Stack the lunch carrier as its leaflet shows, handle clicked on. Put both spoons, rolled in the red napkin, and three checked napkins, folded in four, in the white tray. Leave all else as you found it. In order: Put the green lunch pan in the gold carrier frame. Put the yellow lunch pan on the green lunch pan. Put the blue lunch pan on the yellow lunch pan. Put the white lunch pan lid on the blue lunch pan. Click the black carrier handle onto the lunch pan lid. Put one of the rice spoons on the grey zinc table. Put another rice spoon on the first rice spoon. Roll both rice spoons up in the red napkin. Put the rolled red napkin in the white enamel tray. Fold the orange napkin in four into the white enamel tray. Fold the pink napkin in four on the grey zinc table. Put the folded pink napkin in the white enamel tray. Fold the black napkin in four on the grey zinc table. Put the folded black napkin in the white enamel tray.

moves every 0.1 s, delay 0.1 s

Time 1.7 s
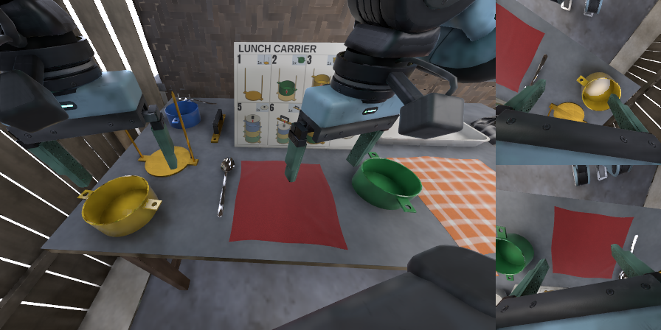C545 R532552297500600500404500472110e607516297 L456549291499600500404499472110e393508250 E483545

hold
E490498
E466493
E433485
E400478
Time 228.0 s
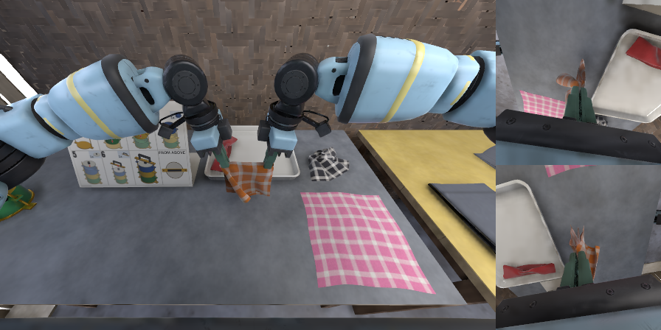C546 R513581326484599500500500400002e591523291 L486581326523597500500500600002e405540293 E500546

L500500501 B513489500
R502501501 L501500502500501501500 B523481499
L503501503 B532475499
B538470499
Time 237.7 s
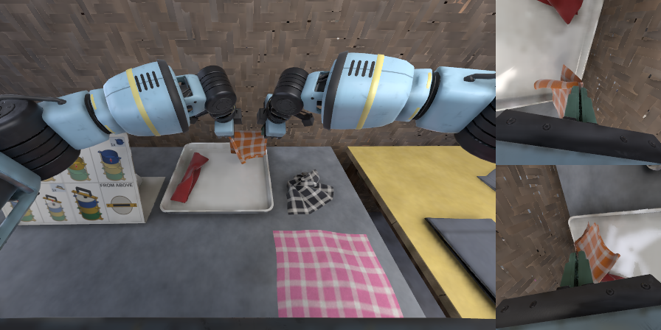C546 R514583365484584552500553415002e587526294 L487583365504585553500447585002e418538297 E500546

R500500480494500500500e504492497 L498500480494500501500e494496498
R500500480494500500500 L498501480493500501500e495495498
R501500480493501500500 L498500480493499500500e495495498
R501501479493501499500 L498502479493499500500
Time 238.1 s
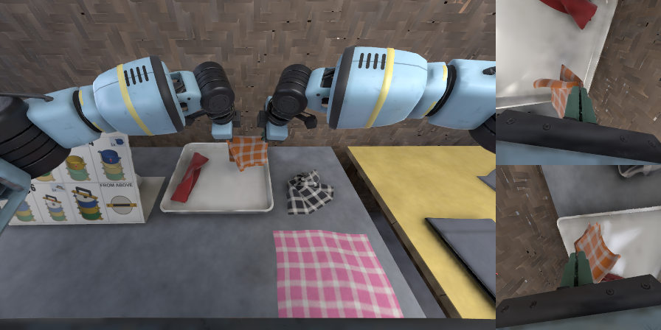C546 R514582358484587546500547412002e588524293 L486582358504588546501454589002e416536297 E500546

R500499479494500499500 L498500480494500501500
R500500479494500500500 L498500480494500501500
R500500480493500500500 L498500480493500500500
R501501480493500500500 L498500479493500500500
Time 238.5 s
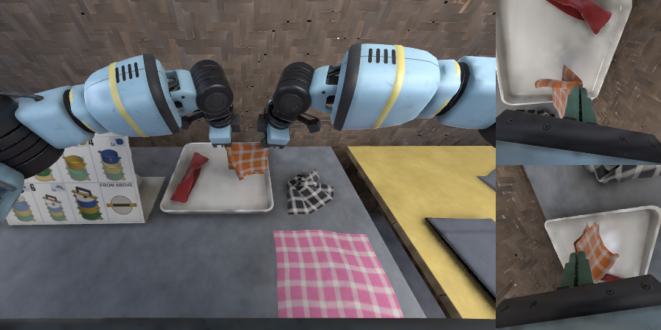C546 R514582348484591537500538407002e590523292 L486582348504593538501462593002e413536296 E500546

R500502479492500499500 L498502478492500500500
R501503477491500499500 L498504478491499500500
R500504477491500500500e502499499 L498505478491499501500
R501505478491501500500e502499499 L499504477491500501500
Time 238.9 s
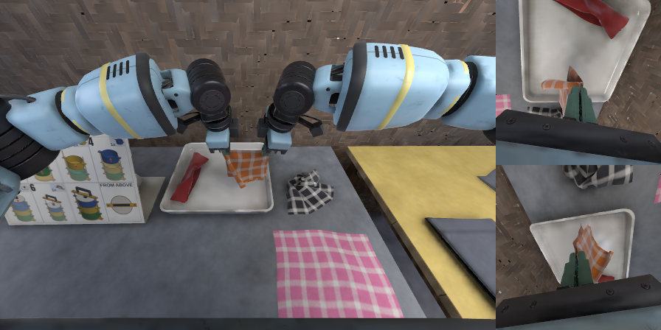C546 R513584339484595527500527404002e592523291 L485584340504596527500473596002e412537295 E500546

R501504477491501500500e502499499 L499504477490500500500
R500504477490500500500 L498504477490500500500
R500504477490500499500 L498505477490500501500
R501505477491500499500 L499505477491500501500e497501499
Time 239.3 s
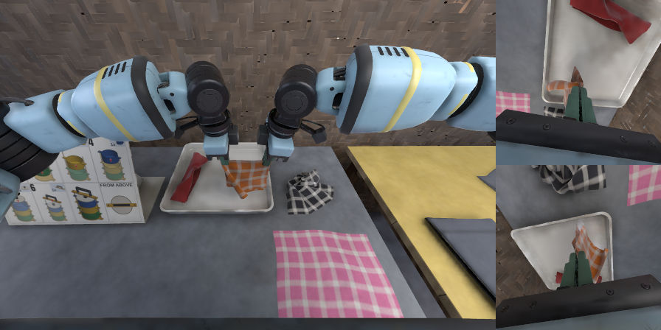C546 R513585330484598514500514401002e592523291 L485585330504599514500486599002e411538295 E500546

R501507480492500500500 L499507480492500500500e497501499
R500510483493500500500 L499510483492500500500
R500512484493500499500 L498513484493500500500
R500512485493500499500 L498512485494500501500
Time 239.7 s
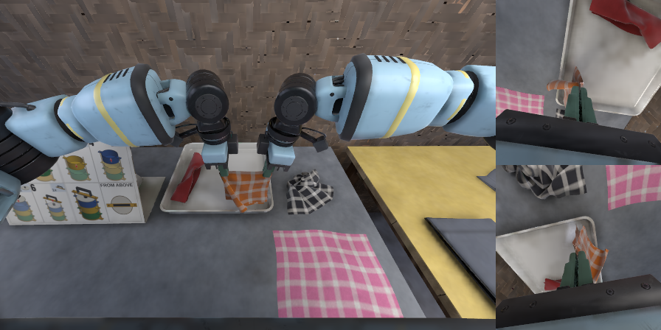C546 R513589323484599504500504400002e593525291 L485589323504600504500496600002e410540295 E500546

R500507490 L498507490496500501500
hold
L499500499499500500500
hold
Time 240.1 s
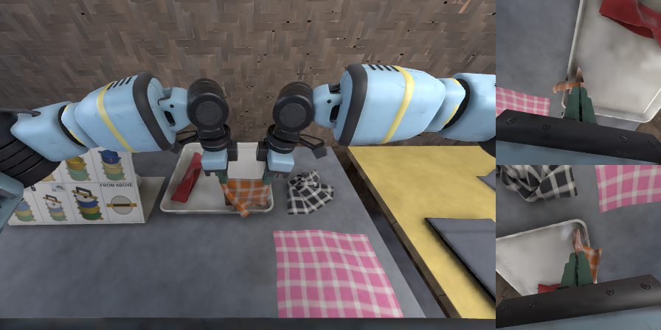C546 R513591320484599501500501400002e593527292 L485591320503600500501500600002e410541295 E500546

hold
hold
hold
hold
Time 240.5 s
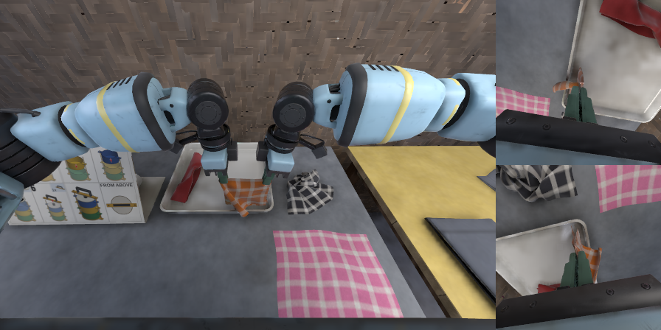C546 R513591320484599501500501400002e593527292 L485591320504600500501500600002e410541295 E500546

hold
hold
hold
R501505503498500501500 L499505503498500501500
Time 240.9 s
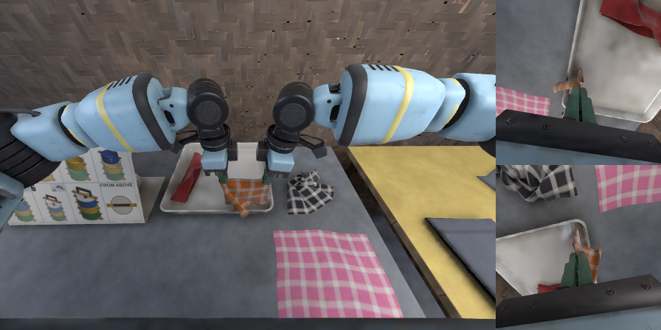C546 R513591320484599501500501400002e593527292 L485591320504600500501500600002e410541295 E500546

R501509506497500501500 L499510506497500501500
R501512508496500501500 L500512507496500501500
R501511508496500501500 L499512507496500502500
R501511509497500501500 L499512509497500502500
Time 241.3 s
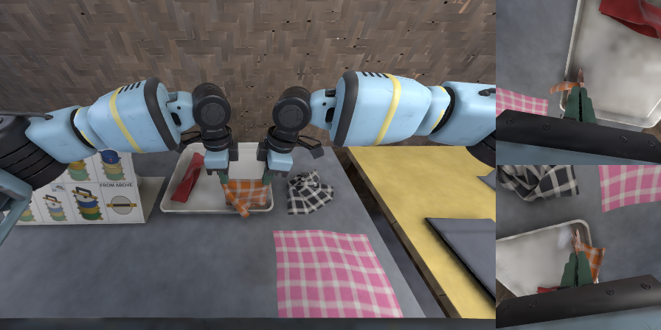C546 R513595323482598495500495400002e592531293 L485595323502600495500505600002e412543296 E500546

R501511511498500501500 L500512510497500501500
R501512511497500501500e495508503 L499512511497500501500
R501512512e494507503 L499512511498500502500
R501511512498500501500e494507503 L499512511498500502500
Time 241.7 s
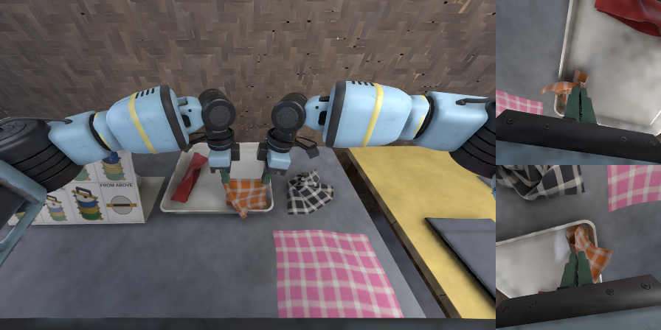C546 R513600328481598492500492400002e590534294 L485600328500600492500508600002e416546297 E500546

R501512511498500501500 L500512511497500502500
R501512511497501501500 L500513511
R501512512497501501500 L499512511498500501500
R501511512 L499512511498500501500
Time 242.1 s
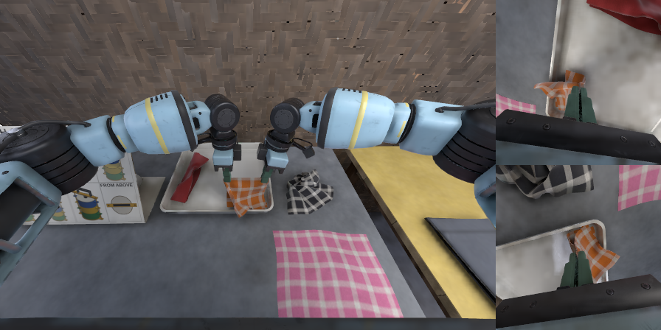C546 R513605333479597489500488401002e587539295 L485605333499599489500511599002e420549298 E500546

R501512512498500500500 L499512511498500501500
R501512512498500500500 L500512511498500501500
R501512512 L499512512498500501500
R501511512499500501500 L499512512498500501500
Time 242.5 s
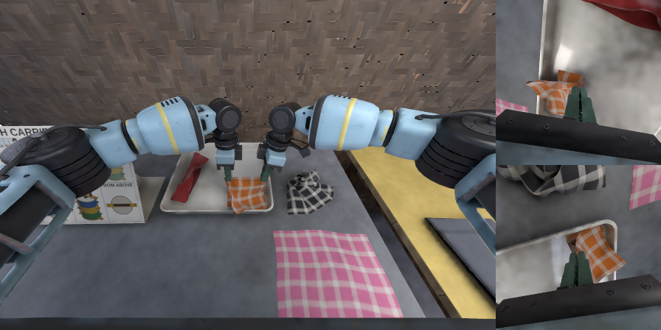C546 R513610338479597486500486401002e584543297 L485610338498599486500514599002e425551299 E500546

R501511512498500501500 L499512511498500501500
R501512512 L500513511
R500511512498500500500 L499513511498500501500
R501510512 L499511511
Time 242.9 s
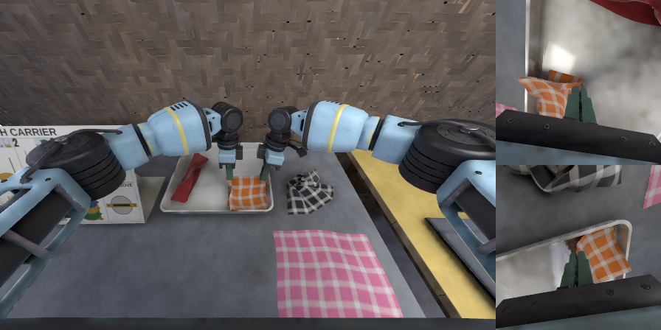C546 R513615343477596484500483401002e579548298 L485615343497598483500517599002e431554299 E500546

R501510512 L500510512
R501510512 L500510512
R501510511 L499510511
R501509512 L500510511
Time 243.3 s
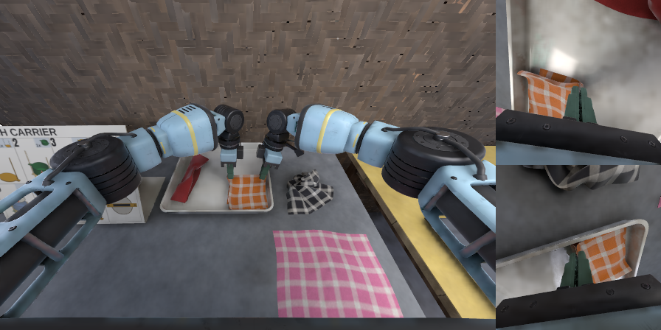C546 R514619348477596483500483402002e574551298 L485619348497598482500518598002e437556299 E500546

R501508511 L500509511
R501505507 L499506507
hold
hold
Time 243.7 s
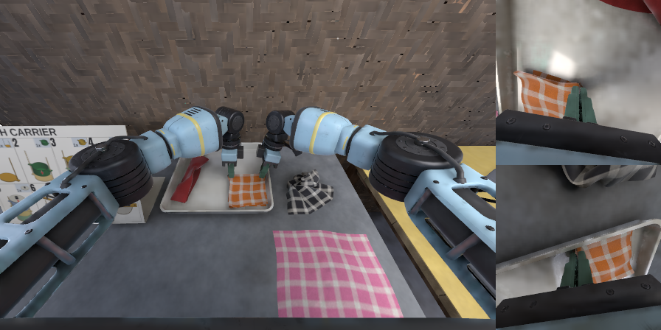C546 R514622351477596483500483402002e570553299 L485622351497598483500517598002e442557299 E500546

hold
R501500503502500500517 L500501503502500501518
R501501506504500500519 L500501506504500501520
R500500508506500500500e503494500 L501500508506500500500
R499499509507500500503 L500498509507500500500
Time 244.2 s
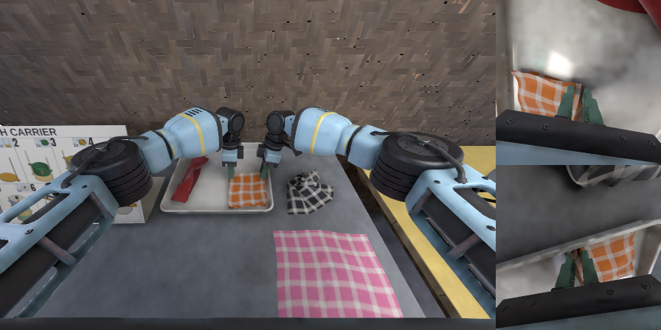C546 R514622352478597487500486401021e571552298 L485622352496599486500514599022e441557299 E500546

R500498509507500500500 L499498509507500500500
R500498508507500500503 L500498509507500499505e492494501
R500493508508500499500 L500493508508500499500
R500487506509500498504 L500487506509500498503
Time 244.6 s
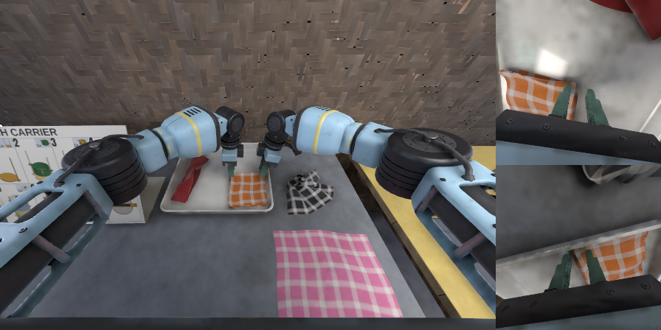C546 R514621356478597497500497400026e573550298 L485621356497600497500503600027e437554299 E500546

R501484504509500498500 L499485504509500498500
R501484502509500498500 L499483503509500498500
R505482495506501498500 L496482495506500499500
R510479487503501497500 L492479487503500499503
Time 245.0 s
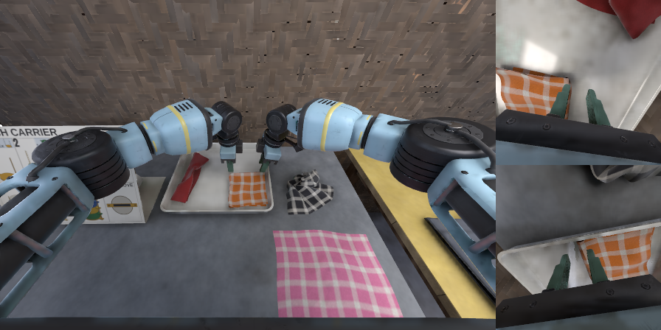C546 R514615358481598510500510401030e579544298 L485615358499599510500490599030e428551299 E500546

R512478482501500497500e521478494 L490478482
R512478481501500497504e519479494 L491478481501500500500
R512479481501500497500e518479493 L491478482
R512479482500500497505 L491478482500500500503
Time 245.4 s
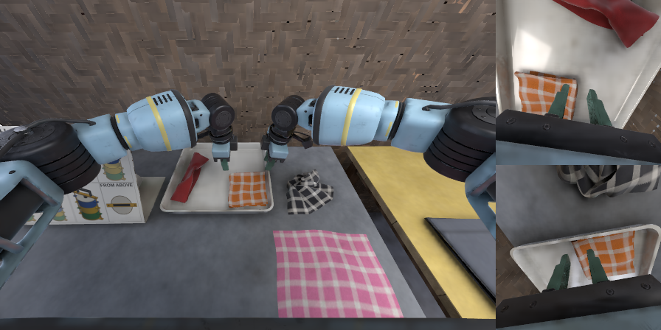C546 R519605350485598513500513401034e588534295 L481605350500599513500487599033e418545298 E500546

R512479482500501497500 L490479482500500500500e480486494
R511479483501501497500 L491480483501501500500
R507487489 L494487489
hold
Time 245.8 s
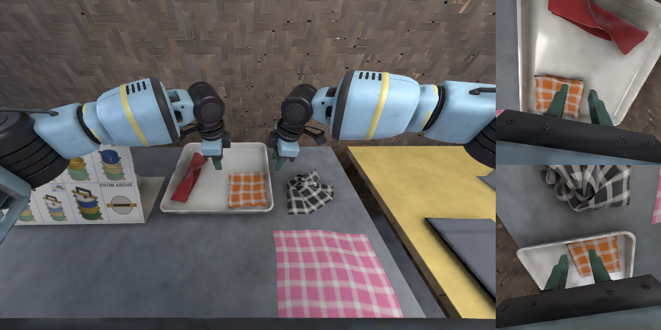C546 R524596343489598515500515401035e593528292 L477596343500599515501485599036e410541295 E500546

hold
hold
R507500485498500499500 L501500485498500500500
R515500470497500498500 L502500471497500500500
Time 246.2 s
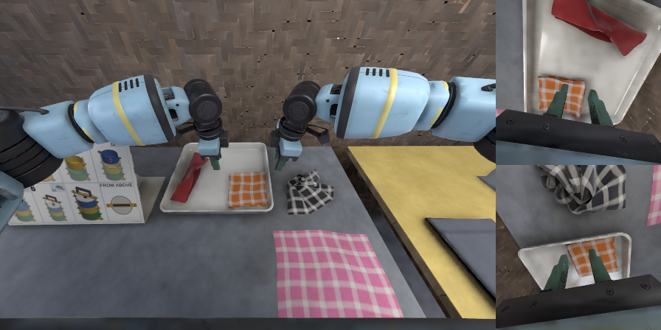C546 R524596342490598514500514401035e595528291 L477596342500599514500486599036e410541295 E500546

R519499464496500497500 L502500464497500500500
R518500465496500497500e518492489 L502500465496500500500
R518501465496500497500 L502500465495500500500
R518501465496500497500 L502500465496500500500e493498497
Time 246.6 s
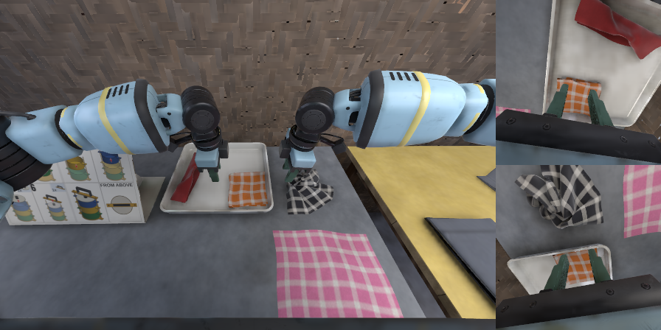C546 R532596327494599509500509400035e604525286 L477596327500600509500491600036e405541293 E500546

R518500465496500497500 L502500465496500500500e494496497
R518500465495500497500 L502500465496500500500
R517500465495500497500 L502500465496500500500
R516501467496500497500 L502501468496500500500
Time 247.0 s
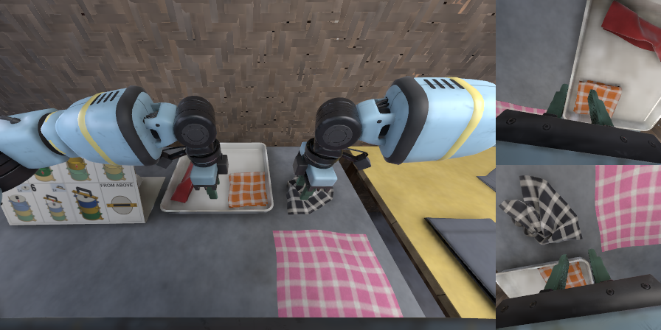C546 R540596312498600503500503400035e612524281 L478596312500600503500497600036e403541292 E500546

R510500480 L501500480497500500500
R504500493
hold
hold
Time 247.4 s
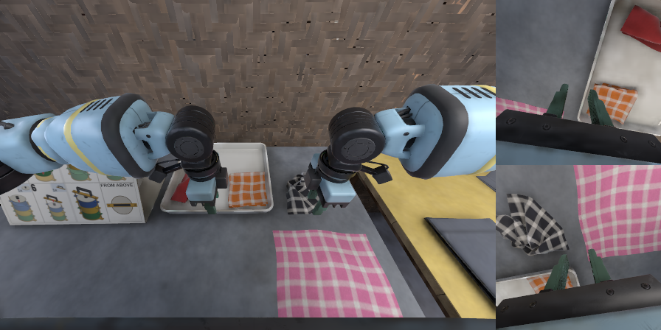C546 R543596305500600501500501400035e615524279 L479596305500600500500500600036e402541292 E500546

hold
B497497500
B492492500
B487486500
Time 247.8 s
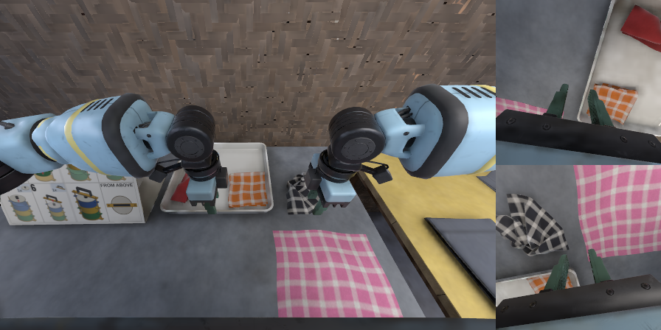C546 R543596305500600501500501400035e615524278 L479596305500600500500500600036e403541292 E500546

B482480500
B478475500
B474470500
B471467501
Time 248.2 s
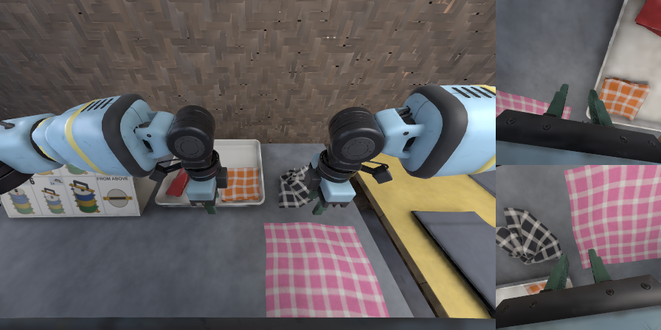C546 R543596305500600500500500400035e616524277 L479596305500600500500500600036e404541290 E500546

B469465501
B468465500
B468465500
B469465500
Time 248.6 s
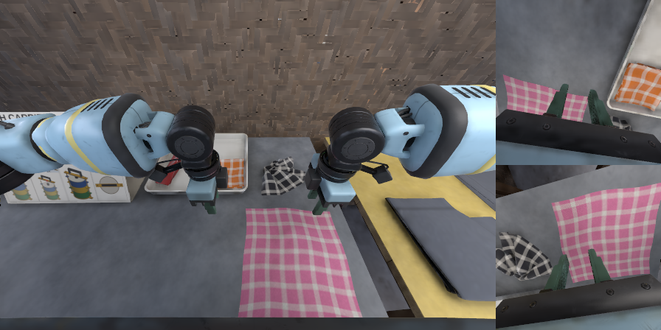C546 R543596305500600501500501400035e614524279 L479596305500600500500500600036e402541292 E500546

B471467500
B473469500
B476473501
B480478501
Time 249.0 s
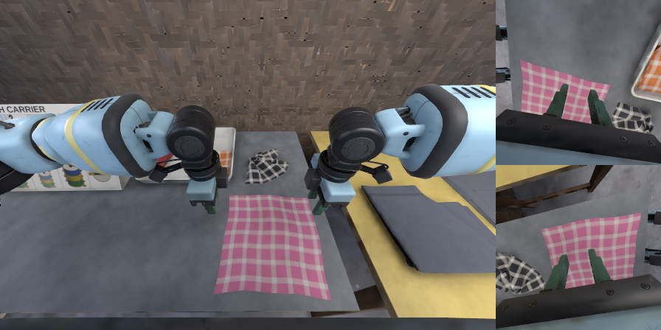C546 R543596305500600501500501400035e615524278 L479596305500600500500500600036e403541291 E500546

B485484500
B491489500
B496495500
hold
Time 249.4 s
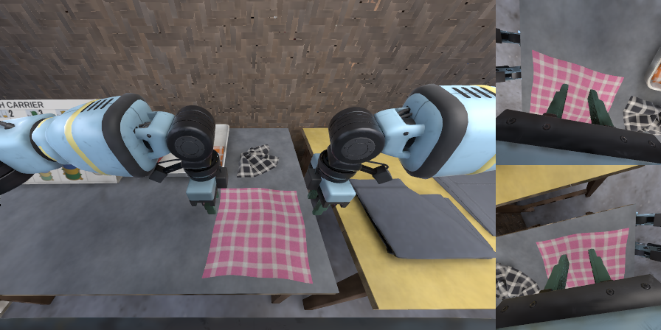C546 R543596305500600501500501400035e614524279 L479596305500600500500500600036e402541292 E500546

hold
R499500500
hold
hold
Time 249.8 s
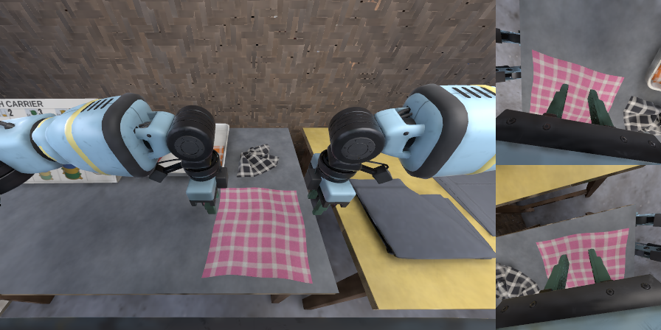C546 R543596305500600501500501400035e615524279 L479596305500600500500500600036e403541292 E500546

hold
hold
R499512499500501500500 L499512501500501500500
R499524499500502500500 L498524501
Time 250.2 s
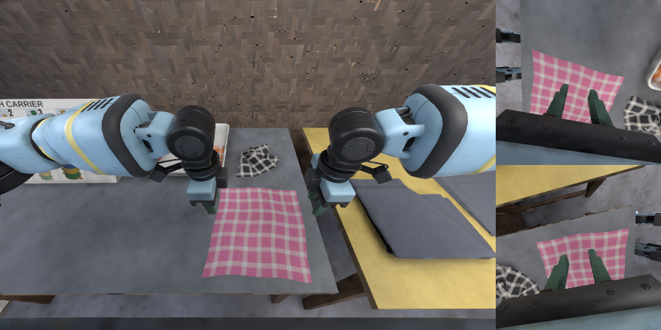C546 R543598305500600501500501400035e614525279 L479598305500600500501500600036e402542292 E500546

R499530499 L497530501500502500500
R499529499500502500500 L497529502500502500500
R499529498500502500500e496511506 L497530501
R499528499500502500500 L497529501500502500500e500513499
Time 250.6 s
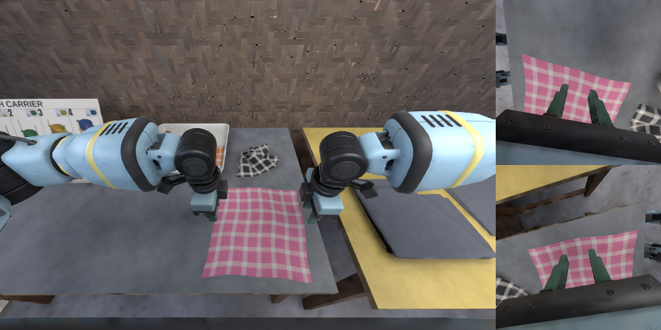C546 R543611304500600500497500400035e613531282 L477610306500600500503500600036e402549292 E500546

R499528499500502500500 L497529501
R499527499500502500500 L497527502501501500500
R500522498 L498522500500501500500
R500512500 L499512501
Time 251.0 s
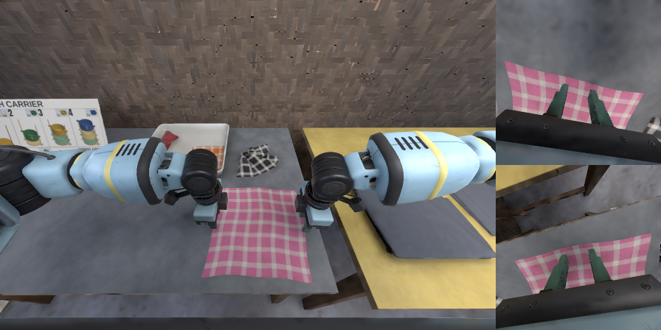C546 R542622304500600500494500400035e611537284 L476622306500600500506500600036e401555291 E500546

R500507500 L500508500
R500507500 L500508500
R500508500 L500507500
R500508500 L500508500
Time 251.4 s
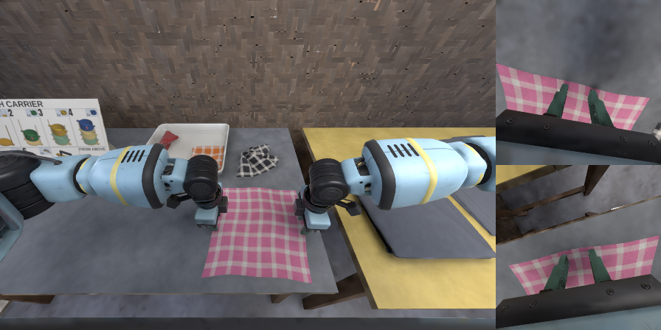C546 R542625304500600500494500400035e610539284 L476625306500600500506500600036e402557291 E500546

R500508500 L500508500
R500507500 L500507500
R500505500 L500504500
hold
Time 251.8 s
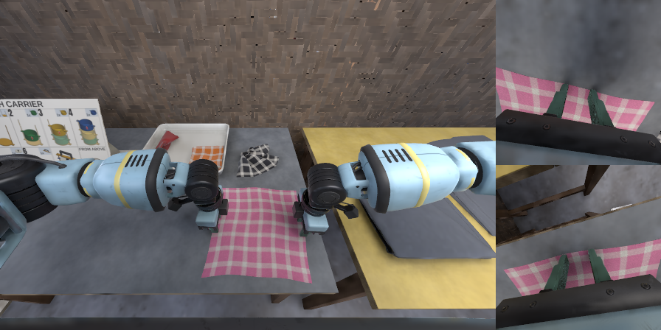C546 R542628304500600500495500400035e610540285 L476628306500600500506500600036e402558291 E500546

hold
L500502500
R500502500
hold
hold
R500502500500500500494 L500502500500500500493
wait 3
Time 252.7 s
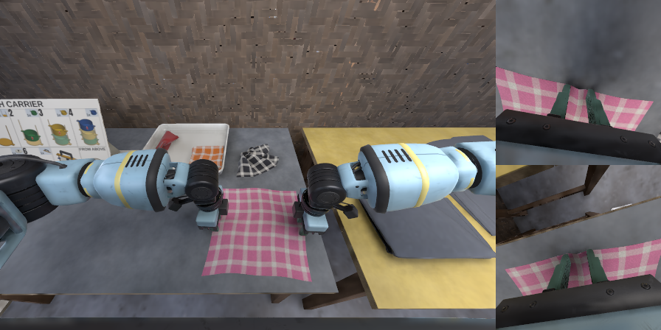C546 R542628304500600500495500400029e610540285 L476628306500600500506500600029e402558291 E500546

R500502500500500500495 L500502500500500500496
hold
hold
hold
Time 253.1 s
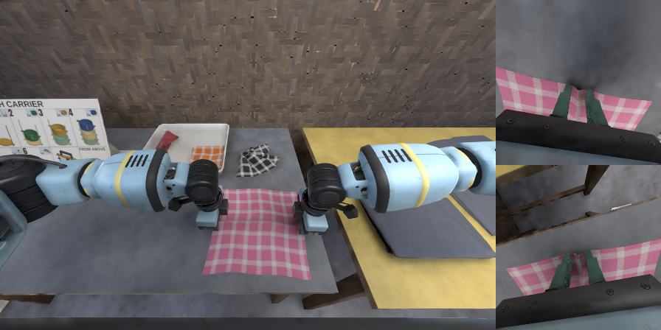C546 R542628304500600500495500400025e610540285 L476628306500600500506500600025e402558291 E500546

R501502500500500500494 L500502500500500501494
hold
L500502500500500500500
hold
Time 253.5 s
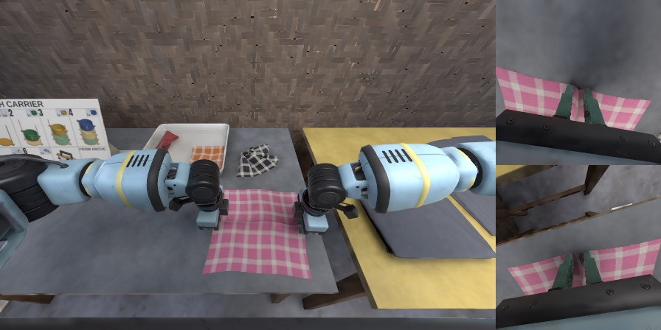C546 R542628304500600500495500400019e610540285 L476628306500600500506500600019e402558291 E500546

R500502500499500500495 L500502500500500500495
hold
hold
hold
R501502500500500500496 L499502501500500500495
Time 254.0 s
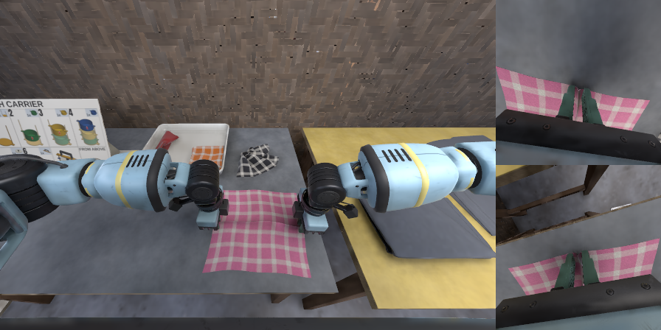C546 R542628304500600500495500400014e610540285 L476628306500600500506500600014e402558291 E500546

hold
hold
L500502500
R500502500500500499497 L500502500500500500497
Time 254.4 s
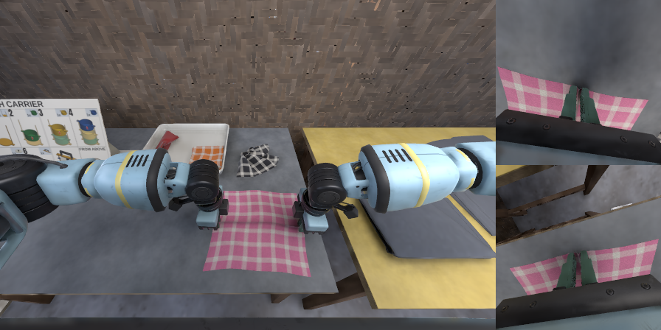C546 R542628304500600500495500400010e610540285 L476628306500600500506500600008e402558291 E500546

hold
R501502500500500500504 L499502500500500500505
hold
R500502500500500500495 L500502500500500500495
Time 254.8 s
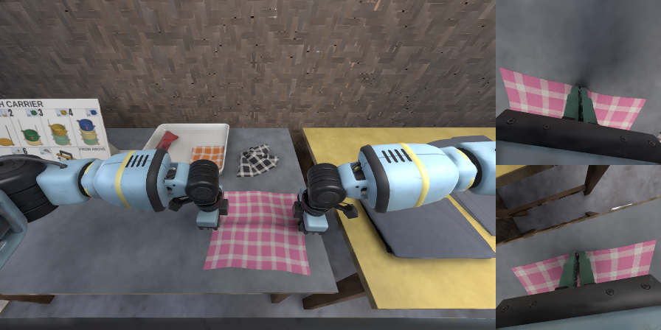C546 R542628304500600500495500400006e610540285 L476628306500600500506500600004e402558291 E500546

hold
hold
R501502500
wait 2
R501498500 L500498500
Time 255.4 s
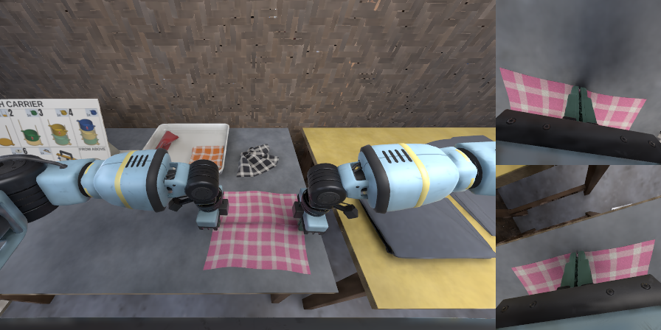C546 R542628304500600500495500400002e610540285 L476628306500600500506500600002e402558291 E500546

R501493499 L500493500500499500500
R500490500500499500500 L500490501500498500500
R499489500 L500489501
R499486502499499500500 L499486502
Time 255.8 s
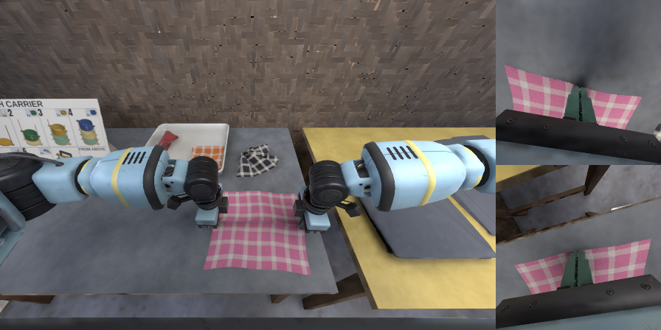C546 R542624304500600500495500400002e611539284 L476624306500600500504500600002e402557291 E500546

R499484504 L499484503e499488501
R499483505500499500500 L499483504500499500500
R498483506 L499483505
R498483506 L498482505
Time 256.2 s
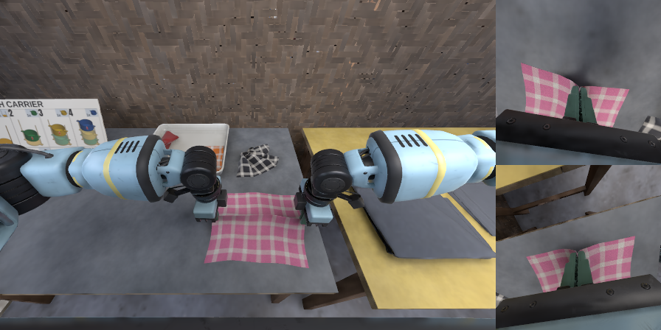C546 R542617306500600500497500400002e611535284 L476617308500600500503500600002e401552291 E500546

R498483506e497487500 L498482505
R497482509e495488501 L497482508
R497481513500499500500 L497481512500499500500
R497481515 L497482514
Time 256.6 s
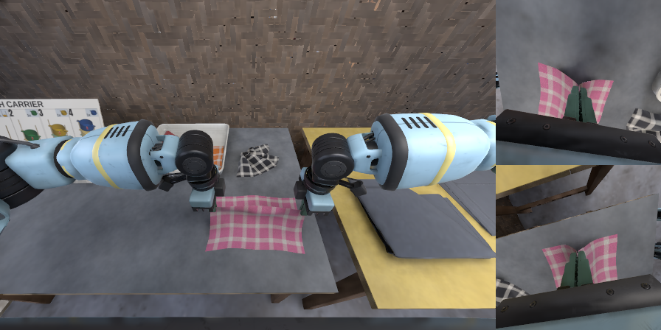C546 R541609310500600500497500400002e610531284 L475609312500600500503500600002e400548291 E500546

R497482515 L496482514
R496481516 L497481514
R496482515500499500500 L496481513500499500500
R496481515 L497481514
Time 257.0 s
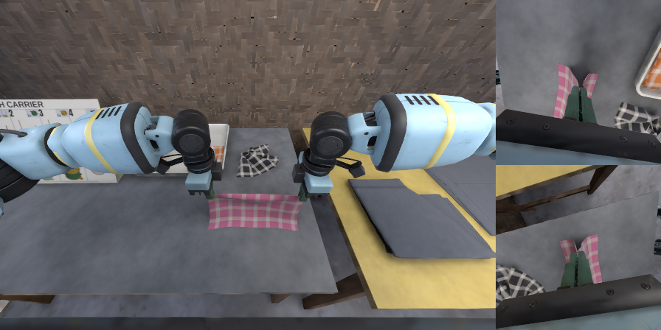C546 R539601317500600500498500400002e608528285 L473601318500600500502500600002e401545291 E500546

R497482515 L497482514
R497486516 L497487515
R497491518500499500500e489495505 L497491516500499500500
R497494518 L497493516e504494502
